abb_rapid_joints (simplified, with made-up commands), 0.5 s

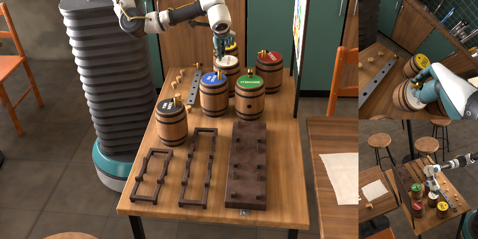R joints 23 43 80 77 -97 -72, 445 -418 177, -1 0 -100, 30 95 0, 8, tips 16 33 124, 24 57 126, 6 54 124, -10 43 56, -22 42 51. Torso joints 427. Base. Camera 235 -1785 918, 1 80 -60, 99 -8 -10
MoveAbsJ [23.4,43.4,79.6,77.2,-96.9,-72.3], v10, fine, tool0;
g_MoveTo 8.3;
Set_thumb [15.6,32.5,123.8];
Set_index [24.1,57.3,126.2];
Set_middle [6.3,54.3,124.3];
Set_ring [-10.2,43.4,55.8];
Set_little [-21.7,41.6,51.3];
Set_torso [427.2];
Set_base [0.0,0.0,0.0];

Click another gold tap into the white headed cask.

MoveAbsJ [23.1,43.0,79.0,76.8,-96.4,-73.1], v20, fine, tool0;
g_MoveTo 10.4;
Set_thumb [15.6,30.1,124.0];
Set_index [24.1,59.3,126.2];
Set_middle [6.3,56.8,124.3];
Set_ring [-10.3,43.7,55.6];
Set_little [-21.3,41.6,51.5];
